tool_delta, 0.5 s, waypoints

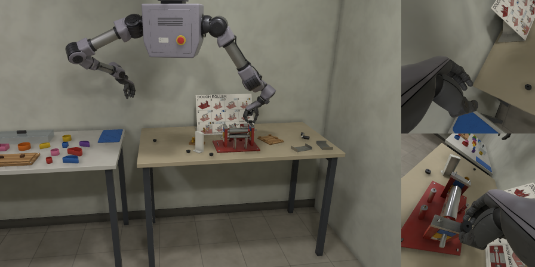R 331 657 2070, 0 100 0, -99 0 14, 23, tips 15 28 124, 22 66 125, 5 66 125, -11 40 67, -27 38 59. L -473 511 2149, 0 100 1, -46 1 -89, 31, tips 15 -24 124, 23 -70 125, 5 -70 125, -13 -70 121, -33 -71 109. Base. Camera 822, 0 34 94, 100 0 0

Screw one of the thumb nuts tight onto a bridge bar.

R500501499500499565481t502516496i499491498m500492497r500500497l500500499 L500500500500500500501t500500500i500500500m500500500r500500500l500500500 B500500500
